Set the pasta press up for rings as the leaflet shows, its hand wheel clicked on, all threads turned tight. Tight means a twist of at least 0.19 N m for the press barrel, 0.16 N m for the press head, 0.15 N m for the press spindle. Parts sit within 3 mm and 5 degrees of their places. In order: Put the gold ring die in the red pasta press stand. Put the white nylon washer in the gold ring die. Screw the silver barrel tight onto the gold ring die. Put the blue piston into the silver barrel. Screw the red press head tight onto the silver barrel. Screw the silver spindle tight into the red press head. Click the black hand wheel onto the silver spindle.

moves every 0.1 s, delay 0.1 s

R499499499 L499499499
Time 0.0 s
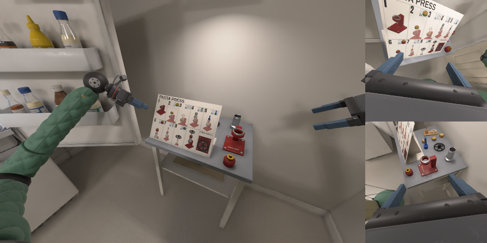C532 R626560351444564552560488579110e685608233 L452568392574564521553463424110e337609312

R500498499 L500498499
R500495499e499497503 L500495499e503498503
R500491499e499493503 L500491499e503494503
R499486498e499489503 L499487498e502490502
R499483498e499485503 L499484498e502487502
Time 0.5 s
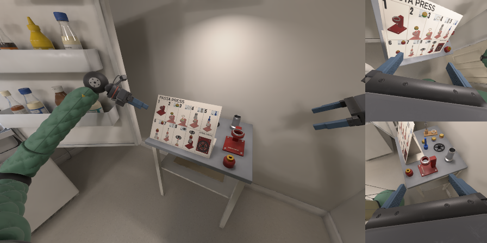C532 R626560351444564552560488579110e685608233 L452568392574564521553463424110e337609312

R500479499e499481503 L499479499e503482503
R500477499e499478503 L499476499e503479503
R500474499e500477504 L499473499e503478504
R499470499e501474506 L499470499e503476506
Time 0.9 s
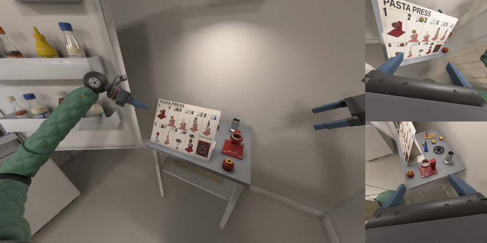C532 R626560351444564552560488579110e685608233 L452568392574564521553463424110e338609312

R499473499e500476505 L500473499e503478505
R500475498e500477504 L500476499e503479504
R500476498e499479504 L500477499e503481503
R500476498e499479504 L499477498e503480503
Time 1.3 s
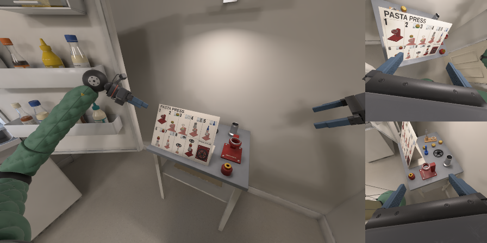C532 R626558351444564552560488579110e685607233 L452566392574564521553463424110e338608313

R499476499e499478504 L499476498e503480503
R499478499e499479503 L499478499e503480502
R499477499e499479504 L499478499e503480503
R500476499e499479505 L499476499e503480504
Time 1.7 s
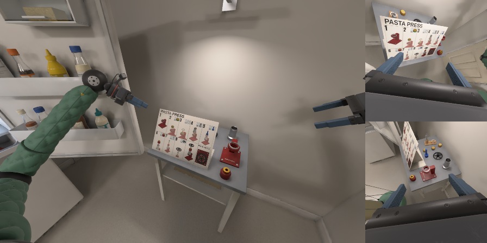C532 R626558351444564552560488579110e685607233 L452566392574564521553463424110e338608312

R500476498e499479504 L499476499e503480504
R500476498e499478504 L500476499e503479504
R499477498e499479504 L500477498e503480503
R499477499e499479504 L499477498e503480503
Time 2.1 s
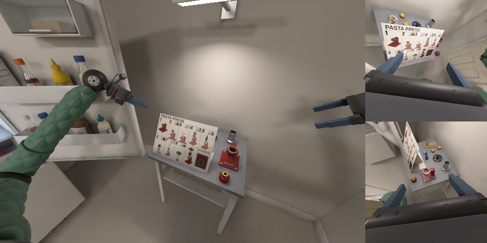C532 R626558351444564552560488579110e685607233 L452566392574564521553463424110e337608312

R499477499e499479504 L499478499e503481503
R500477499e499478504 L499477499e503480503
R500476498e499478504 L499476499e503479504
R499478498e499479504 L499477499e503480503
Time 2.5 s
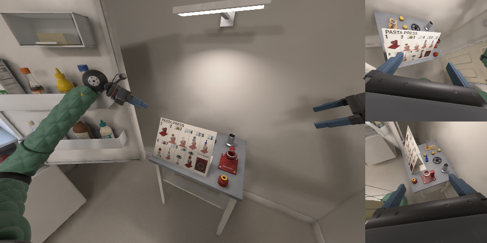C532 R626558351444564552560488579110e685607233 L452566391574564521553463424110e337608312

R499477498e499479504 L499478499e504481504
R499476499e499478505 L500477498e504480504
R500476499e499478505 L500476498e503479504
R500477499e499479504 L499477499e503480504
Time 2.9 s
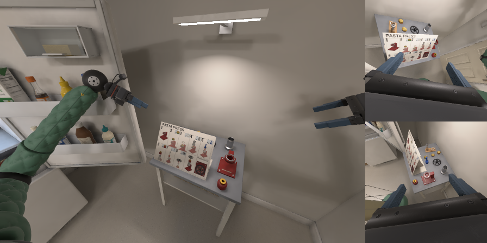C532 R626558351444564552560488579110e685606233 L452566391574564521553463424110e337607312

R500476498e500478504 L499476499e504480504
R499476498e499478504 L499477499e504480504
R499476498e499478505 L499476498e504480504
R499477499e499479505 L499477498e503480503
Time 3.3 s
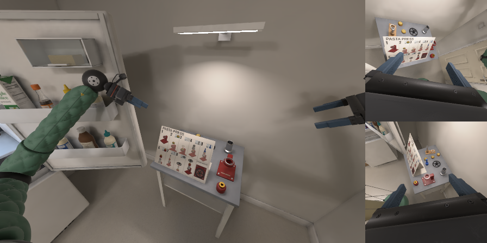C532 R626558350444564552560488579110e685607233 L452566391574564521553463424110e337608312

R500476499e499478505 L499476498e503479504
R500478498e499479504 L499478499e504480504
R499478498e499480504 L499478499e504481504
R499480498e499481504 L499480499e503482503
